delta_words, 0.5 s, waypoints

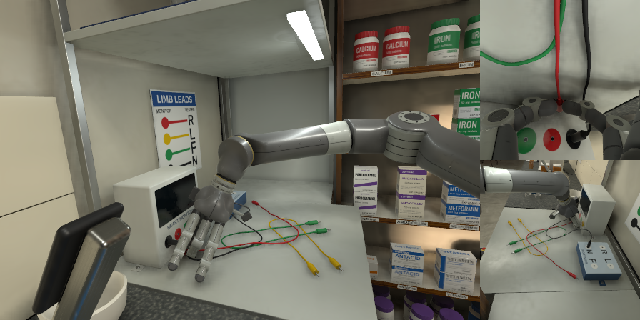R -145 344 603, -49 86 -14, 7 -12 -99, 6, tips 0 -16 158, 30 125 157, 0 13 160, -30 125 157. Base. Camera 352, -1 19 98, 100 6 0

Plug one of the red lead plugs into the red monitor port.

R down 1 close 6t500503498i500495505m500493497r500495504 B500500500
